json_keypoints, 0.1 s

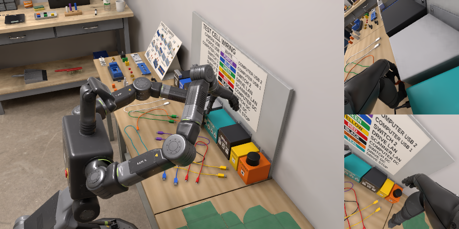R 593 -119 374, 0 0 -100, 100 0 0, 96, tips 15 -12 123, 21 106 124, 4 106 125, -13 107 122, -28 104 102. L 669 244 28, 14 -13 -98, 7 -99 14, 0, tips 17 -37 105, 19 -57 107, 7 -45 62, -10 -43 56, -22 -42 51. Base. Camera -4 -1108 1183, 29 75 -59, 93 -36 0
{"right": {"points": [593.1, -119.2, 494.4, 534.9, -119.2, 374.5, 650.9, -119.4, 374.3], "thumb": [14.9, -12.0, 123.1], "index": [21.1, 105.6, 124.2], "middle": [3.9, 106.3, 125.3], "ring": [-12.6, 106.7, 121.6], "little": [-28.2, 104.3, 102.2]}, "left": {"points": [652.5, 259.5, 146.0, 669.9, 234.5, 29.5, 668.5, 254.3, 26.8], "thumb": [17.2, -37.2, 104.7], "index": [19.0, -57.2, 106.8], "middle": [6.6, -44.8, 62.5], "ring": [-10.0, -43.4, 55.8], "little": [-21.8, -41.5, 51.1]}, "base": [0.0, 0.0, 0.000]}

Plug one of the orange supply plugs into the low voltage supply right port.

{"right": {"points": [593.3, -119.4, 494.3, 535.1, -119.4, 374.4, 651.1, -119.6, 374.2]}, "left": {"points": [658.7, 258.1, 147.0, 677.4, 233.6, 30.6, 675.3, 253.3, 27.8], "thumb": [21.6, -55.3, 94.6], "index": [22.7, -38.2, 92.9], "middle": [6.7, -44.9, 62.4], "ring": [-10.3, -42.8, 55.9], "little": [-21.1, -40.7, 51.3]}, "base": [0.1, 0.0, 0.000]}
